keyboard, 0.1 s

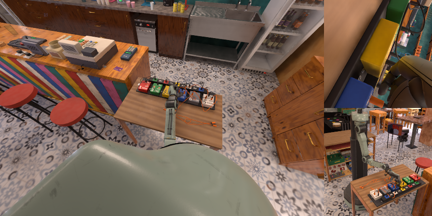R 155 707 650, 75 34 57, -61 2 79, 14, tips 22 33 129, 23 80 131, 8 52 88, -13 50 77. Base. Head 38 57. Camera 772, 0 83 55, 100 0 0

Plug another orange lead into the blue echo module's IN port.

> r1 w1 x6 thumb 0 3 -1 index 1 -3 -1
